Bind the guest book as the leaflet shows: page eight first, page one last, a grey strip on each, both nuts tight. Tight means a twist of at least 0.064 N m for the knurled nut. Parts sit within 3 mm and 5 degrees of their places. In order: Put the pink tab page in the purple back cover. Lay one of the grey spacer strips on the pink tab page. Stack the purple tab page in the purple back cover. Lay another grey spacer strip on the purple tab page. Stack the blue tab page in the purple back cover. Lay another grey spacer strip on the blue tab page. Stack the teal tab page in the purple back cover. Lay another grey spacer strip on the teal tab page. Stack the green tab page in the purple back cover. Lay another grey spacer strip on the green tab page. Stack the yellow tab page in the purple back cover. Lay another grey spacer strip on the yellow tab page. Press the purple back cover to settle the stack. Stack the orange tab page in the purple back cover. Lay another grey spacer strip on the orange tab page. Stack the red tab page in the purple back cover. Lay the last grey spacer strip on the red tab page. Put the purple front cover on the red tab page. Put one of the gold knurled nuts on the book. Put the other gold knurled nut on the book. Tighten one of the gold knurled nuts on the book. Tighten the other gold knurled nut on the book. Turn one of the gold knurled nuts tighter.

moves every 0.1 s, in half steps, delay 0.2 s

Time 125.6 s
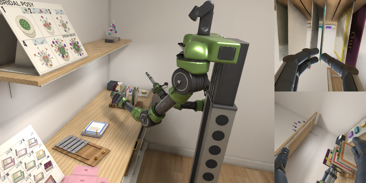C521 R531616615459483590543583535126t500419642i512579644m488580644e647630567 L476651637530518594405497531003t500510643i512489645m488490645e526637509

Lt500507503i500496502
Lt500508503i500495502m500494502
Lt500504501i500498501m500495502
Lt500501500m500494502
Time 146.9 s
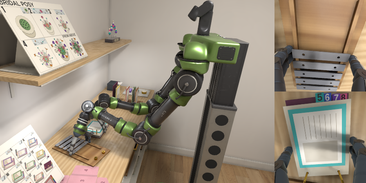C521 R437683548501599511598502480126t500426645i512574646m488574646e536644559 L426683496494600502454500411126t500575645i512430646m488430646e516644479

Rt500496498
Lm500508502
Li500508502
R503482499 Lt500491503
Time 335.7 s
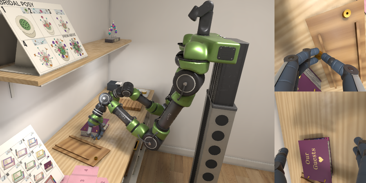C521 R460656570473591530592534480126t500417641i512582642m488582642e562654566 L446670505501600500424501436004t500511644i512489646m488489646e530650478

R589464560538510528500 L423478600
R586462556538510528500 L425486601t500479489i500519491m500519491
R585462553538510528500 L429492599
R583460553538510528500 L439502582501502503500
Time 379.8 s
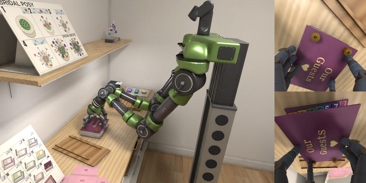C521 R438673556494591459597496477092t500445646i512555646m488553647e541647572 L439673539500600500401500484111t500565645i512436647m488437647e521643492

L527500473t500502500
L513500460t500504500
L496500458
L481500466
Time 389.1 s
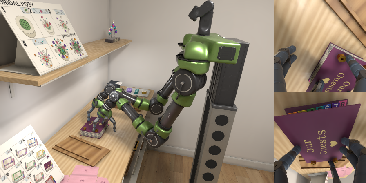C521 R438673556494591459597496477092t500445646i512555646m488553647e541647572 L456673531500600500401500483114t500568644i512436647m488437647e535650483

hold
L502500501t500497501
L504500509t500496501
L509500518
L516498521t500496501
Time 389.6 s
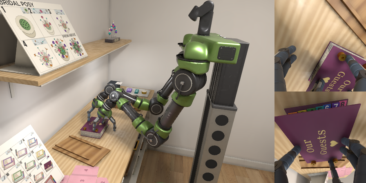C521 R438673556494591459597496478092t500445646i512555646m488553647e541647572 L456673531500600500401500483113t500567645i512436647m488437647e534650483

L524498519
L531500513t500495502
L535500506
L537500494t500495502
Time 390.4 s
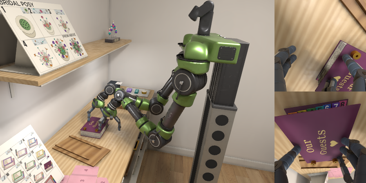C521 R438673556494591459597496478092t500445646i512555646m488553647e541647572 L464673534500600500401500484108t500562647i512436647m488437647e538652483

L475500474
L469498491
L469498500
L473500509
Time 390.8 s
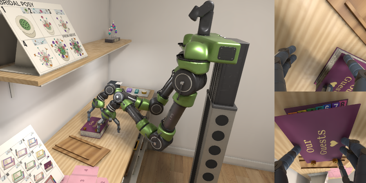C521 R438673556494591459597496477092t500445646i512555646m488553647e541647572 L462673528500600500401500483110t500564646i512436647m488437647e540653480

L477500515t500503500
L482498522
L489498526
L497498528
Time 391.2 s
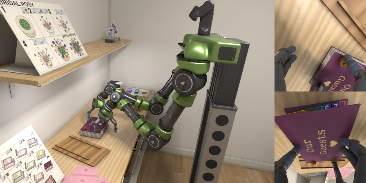C521 R438673556494591460597496477092t500445646i512555646m488553647e541647572 L457673528500600500402500482112t500566646i512436647m488437647e536651481

L505500530t500498500
L514500525t500497500
L523500521
L530500512t500496501
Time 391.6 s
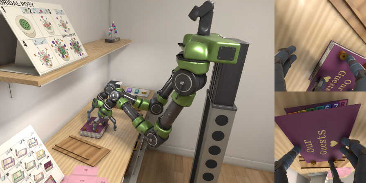C521 R438673556494591459597496477092t500445646i512556646m488553647e541647572 L456673533500600500401500483115t500568645i512436647m488437647e534650484

L535500506t500495501
L537500494
L534500481t500496501
L521500466t500499500
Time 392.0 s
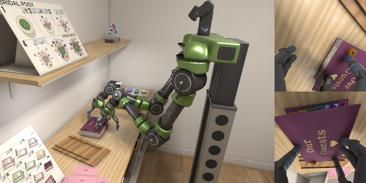C521 R438673556494591459597496477092t500445646i512556646m488553647e541647572 L461673535500600500401500484111t500565645i512436647m488437647e536651484

L506500456t500501500
L487500462t500502500
L475500474
L470498492
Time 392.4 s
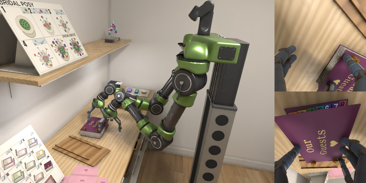C521 R438673556494591459597496477092t500445646i512555646m488553647e541647572 L464673530500600500401500483110t500564646i512436647m488437647e540652480

L470498501
L473498509
L477498515t500502499
L480498522t500503499
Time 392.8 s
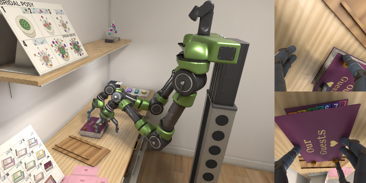C521 R438673556494591459597496477092t500445646i512555646m488553647e541647572 L460673528500600500401500483109t500563646i512436647m488437647e538652480

L487500527
L496500530
L505500530
L516498526
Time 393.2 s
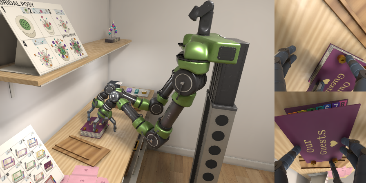C521 R438673556494591459597496477092t500445646i512555646m488553647e541647572 L456673530500600500402500482114t500568645i512436647m488437647e535651483

L523500521t500496501
L531500513
L535500506t500495502
L538500495t500494502
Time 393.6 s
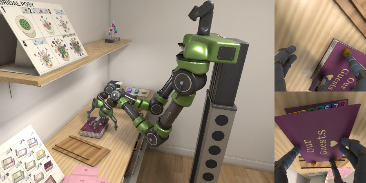C521 R438673556494591459597496477092t500445646i512555646m488553647e541647572 L458673535500600500401500483115t500568644i512436647m488437647e535650484

L534500481
L521500466t500499500
L506500456t500501500
L488500461t500502499
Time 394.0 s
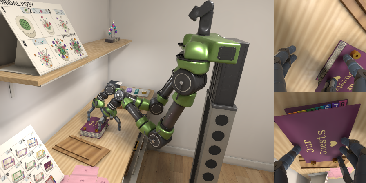C521 R438673556494591459597496477092t500445646i512555646m488553647e541647572 L464673534500600500401500484109t500563646i512436647m488437647e538652483

L475500474
L470498492
L470498501
L473500509
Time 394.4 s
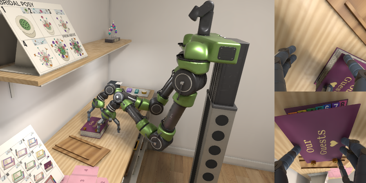C521 R438673556494591459597496477092t500445646i512555646m488553647e541647572 L462673528500600500401500483110t500564646i512436647m488437647e540653479

L477500515t500502500
L480498522t500503500
L488498528
L496498530
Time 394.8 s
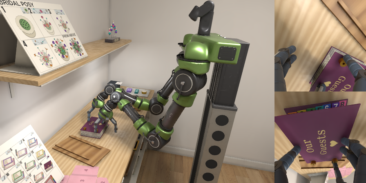C521 R438673556494591460597496477092t500445646i512555646m488553647e541647572 L457673528500600500402500482111t500565645i512436647m488437647e537651481

L505498530
L514500525t500497500
L523500521
L531500513t500496501
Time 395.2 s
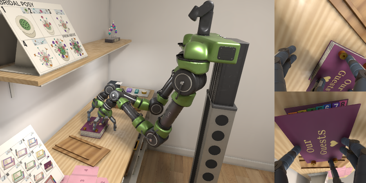C521 R438673556494591459597496477092t500445646i512555646m488553647e541647572 L456673533500600500401500483114t500568645i512436647m488437647e534650484

L535500506t500496501
L537500494t500495501
L532500480
L521500466t500499500
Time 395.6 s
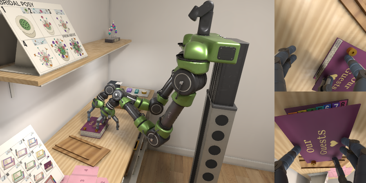C521 R438673556494591459597496477092t500445646i512555646m488553647e541647572 L461673535500600500401500484111t500565645i512436647m488437647e536651484

L506500456t500501500
L488500461t500502500
L477500475
L471500490
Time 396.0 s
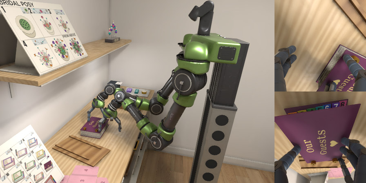C521 R438673556494591459597496477092t500445646i512555646m488553647e541647572 L464673530500600500401500483110t500564646i512436647m488437647e540652480

L470498501
L473500509
L477498515
L482498522
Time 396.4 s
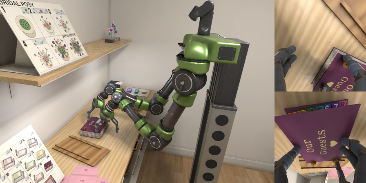C521 R438673556494591459597496477092t500445646i512555646m488553647e541647572 L460673528500600500401500483110t500563646i512436647m488437647e538652480

L488498525
L495498520t500499500
hold
Lt500497501
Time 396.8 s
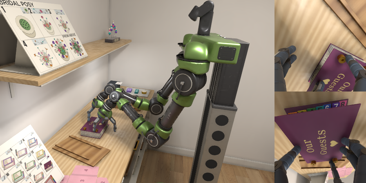C521 R438673556494591459597496477092t500445646i512555646m488553647e541647572 L456673530500600500402500482114t500567645i512436647m488437647e535651483

hold
L502500501t500496501
hold
L503500504t500495501
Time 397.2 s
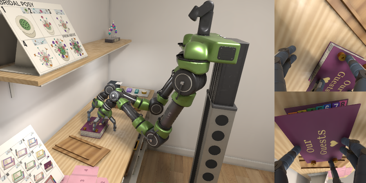C521 R438673556494591459597496478092t500445646i512555646m488553647e541647572 L456673531500600500401500483114t500567645i512436647m488437647e535651483

L504500509
L509500518t500495501
L514500521
L523500521t500494502
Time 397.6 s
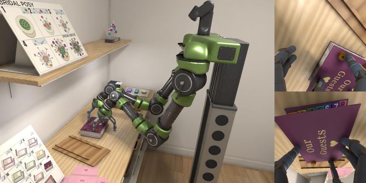C521 R438673556494591459597496478092t500445646i512556646m488553647e541647572 L456673532500600500401500483113t500567645i512436647m488437647e535650483

L530500512
L535500506
L537500494t500495501
L532500480t500499500
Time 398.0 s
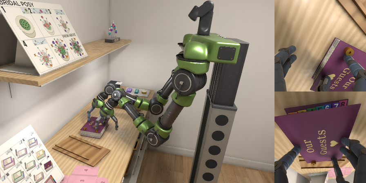C521 R438673556494591459597496478092t500445646i512556646m488553647e541647572 L459673535500600500401500484110t500564646i512436647m488437647e535650484

L520500465t500503499
L506500456t500504499
L487498462
L477500475
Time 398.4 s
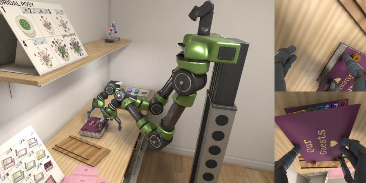C521 R438673556494591459597496477092t500445646i512555646m488553647e541647572 L464673532500600500401500483109t500562646i512436647m488437647e539652481

L471500490
L470500501
L473500509
L477498515t500502500
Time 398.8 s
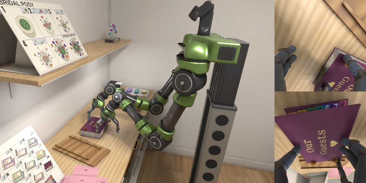C521 R438673556494591459597496477092t500445646i512555646m488553647e541647572 L461673528500600500401500483110t500564646i512436647m488437647e539652480

L480498522t500503499
L488498525t500502499
L495498520
hold
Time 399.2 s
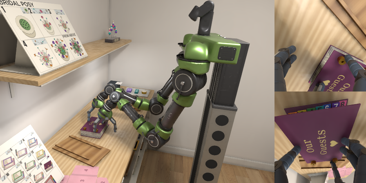C521 R438673556494591460597496477092t500445646i512555646m488553647e541647572 L457673529500600500402500482113t500567645i512436647m488437647e536651482

Lt500497501
hold
Lt500496501
L502500501
L504500509t500495501
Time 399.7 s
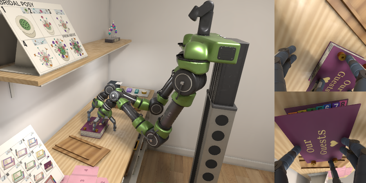C521 R438673556494591459597496477092t500445646i512556646m488553647e541647572 L456673531500600500401500483114t500568645i512436647m488437647e535650483

L509500518
L515500523t500495502
L522500520t500495502
L530500512t500494502
L535500506
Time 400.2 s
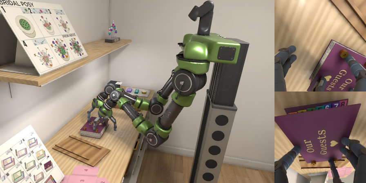C521 R438673556494591459597496478092t500445646i512556646m488553647e541647572 L457673534500600500401500484113t500567645i512436647m488437647e535650484

L537500494t500495501
L532500480t500499500
L520500465t500502499
L506500456t500504499
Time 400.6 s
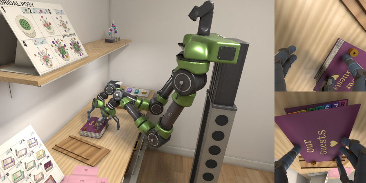C521 R438673556494591459597496477092t500445646i512555646m488553647e541647572 L462673535500600500401500484108t500562647i512436647m488437647e537651484

L487498462
L475500474
L469500491
L470500501
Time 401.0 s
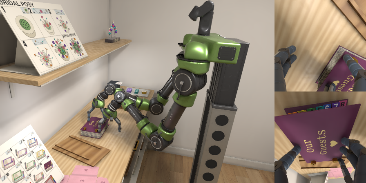C521 R438673556494591459597496477092t500445646i512555646m488553647e541647572 L464673529500600500401500483111t500564646i512436647m488437647e540653480

L475498510
L477498515
L480498522
L485498526t500502499
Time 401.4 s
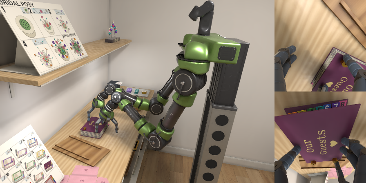C521 R438673556494591459597496477092t500445646i512555646m488553647e541647572 L459673528500600500402500483109t500563646i512436647m488437647e537652481

L489496521
L488496514t500498500
L492496507
L495498502
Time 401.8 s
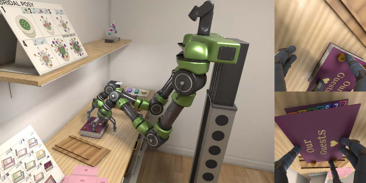C521 R438673556494591459597496477092t500445646i512556646m488553647e541647572 L456673531500600500402500483114t500568645i512436647m488437647e534650483

hold
hold
hold
L500480500500498500500t500494501i500504500m500503500
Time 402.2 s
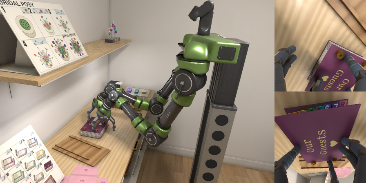C521 R438673556494591459597496477092t500445646i512555646m488553647e541647572 L455673532500600500401500483112t500565645i512436647m488437647e533650484

L498464499500494500500t500486501i500512500m500511500
L495464497500488500500
L493480496500484500500t500489500i500511500m500511500
L491494496500482500500t500489500i500512500m500511500
L490498497500480500500t500489500i500512500m500511500
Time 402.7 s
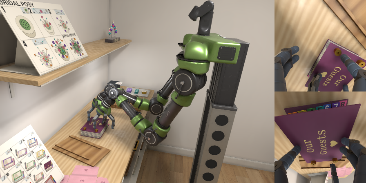C521 R438673556494591459597496477092t500445646i512555646m488553647e541647572 L454669532500600500402500481092t500555646i512446647m488445647e532649485

L491498496500480500500t500489500i500512500m500511500
L491500496500480500500t500489500i500512500m500511500
L491500496499480502500t500488500i500512500m500512500
L491500496500480500500t500488500i500512500m500512500
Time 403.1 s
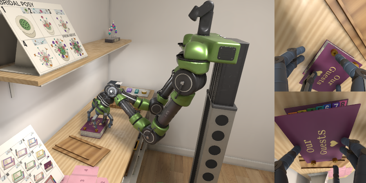C521 R438673556494591459597496477092t500445646i512555646m488553647e541647572 L453668531500600500405500470067t500542646i512459647m488457647e530648487

L492498498500480500500t500487500i500512500m500512500
L490498497500480500500t500492500i500511500m500513500
L491500496500480500500t500494500i500506500m500506500
L491500496500480500500t500496500i500504500m500506500
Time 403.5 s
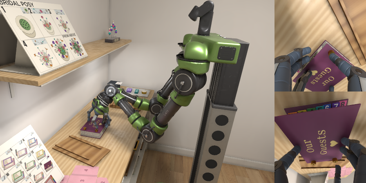C521 R438673556494591459597496477092t500445646i512555646m488553647e541647572 L451668531500600500409500459039t500528646i512473647m488471647e528647488

L491500496500480500500t500493498i500504499m500504499
L493500496500480500500t500498500i500501500m500502500
L491500496500482500500m500501500
L491500496500480500500
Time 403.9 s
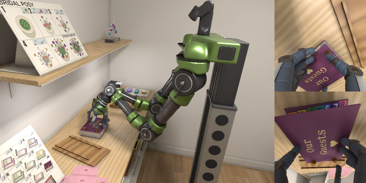C521 R438673556494591459597496477092t500445646i512555646m488553647e541647572 L449668530500600500414500448024t500520646i512480647m488479647e526646489

L490500497500480500500t500501500
L490500497500480500500
L492498498500480500500
L493500496500482500500
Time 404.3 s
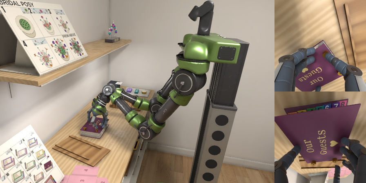C521 R438673556494591459597496477092t500445646i512555646m488553647e541647572 L448668530500600500421500439023t500520646i512480647m488480647e524645491

L493498496500482500500
L491500496500480500500
L490500497500480500500
L491500496500480500500
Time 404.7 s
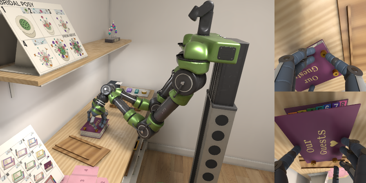C521 R438673556494591459597496477092t500445646i512555646m488553647e541647572 L446668529500600500428500430023t500520646i512480647m488480647e522643492

L491500496500480500500
L491498496500480500500
L491498496500480500500
L493500496500482500500
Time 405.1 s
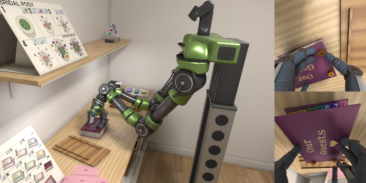C521 R438673556494591459597496477092t500445646i512555646m488553647e541647572 L444668529500600500437500422023t500521646i512480647m488480647e520642493

L495500497
hold
hold
hold
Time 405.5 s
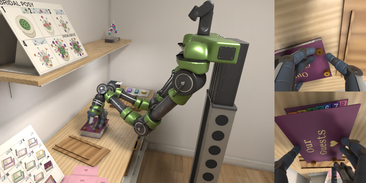C521 R438673556494591459597496477092t500445646i512555646m488553647e541647572 L443668528500600500446500416023t500521646i512480647m488480647e518640494

L501512498
L501522498
L502530496
L501526498
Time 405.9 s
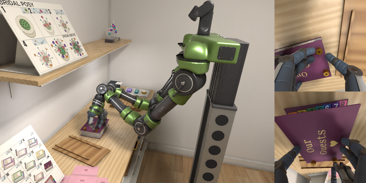C521 R438673556494591459597496477092t500445646i512555646m488553647e541647572 L443669528500600500446500416023t500521646i512480647m488480647e518640494

L501518498
hold
hold
hold
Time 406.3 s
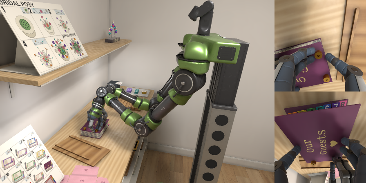C521 R438673556494591459597496477092t500445646i512555646m488553647e541647572 L443673528500600500446500416023t500521646i512480647m488480647e519641493

Lt500496500i500504500m500505500
Lt500495500i500505500m500506500
Lt500495500i500505500
Lt500495500i500505500m500506500
Lt500495500i500501500m500506500
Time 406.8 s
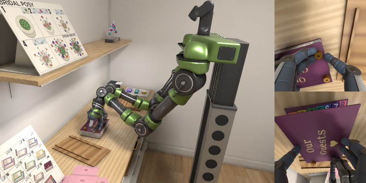C521 R438673556494591459597496477092t500445646i512555646m488553647e541647572 L443673528500600500446500416016t500517646i512483647m488484647e519641493

Lt500495500m500503500
L501502498t500499499i500502499m500502499
Lt500496498i500506498m500505498
Lt500492496i500509497m500508497
Lt500491496i500509497m500509497
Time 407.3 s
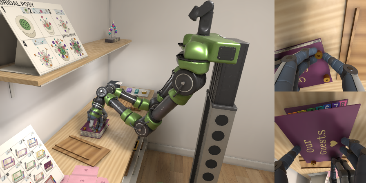C521 R438673556494591459597496477092t500445646i512555646m488553647e541647572 L443673528500600500446500416010t500513646i512485647m488487647e519641493

L501500498498502499500
L500500500500516500500m500507497
L500500500500530500500
L500500500500542500500
L498500499499548502500
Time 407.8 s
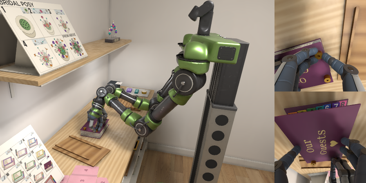C521 R438673556494591459597496477092t500445646i512555646m488553647e541647572 L443673528500600500442500418007t500512645i512486646m488489646e519641493

L498500499499550502500
L498500499499548502500
L498500499500548500500
L498500499500548500500
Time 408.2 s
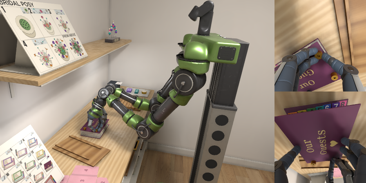C521 R438673556494591459597496477092t500445646i512555646m488553647e541647572 L442673528500600500422500437007t500512645i512486646m488489646e522644491

L500500500500548500500
L500500500502548501500
L500500500502548501500
L498500499502548501500
